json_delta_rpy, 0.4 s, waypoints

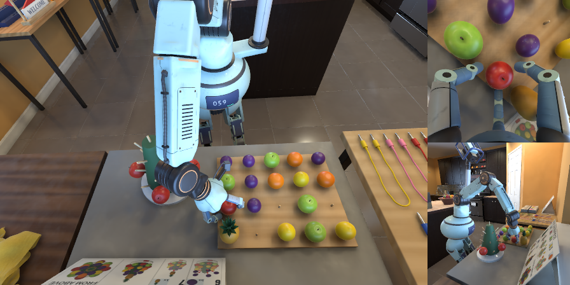R 500 -115 808, 4 40 -91, 100 7 7, 63, tips 0 -39 146, 34 20 147, -34 19 146. Base. Camera 721 -166 1426, -60 10 -80, 25 97 -7

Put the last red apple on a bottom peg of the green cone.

{"arm": {"position": {"x": -0.1, "y": 0.4, "z": -0.3}, "rotation": {"roll": 0.0, "pitch": -0.1, "yaw": -0.1}, "grip": 0.35, "thumb": {"thumb_x": 0.0, "thumb_y": 9.0, "thumb_z": 1.0}, "index": {"index_x": -5.0, "index_y": -3.0, "index_z": 0.0}, "middle": {"middle_x": 8.0, "middle_y": -4.0, "middle_z": 1.0}}, "base": {"forward": 0.0, "left": 0.1, "turn_left": 0.0}}
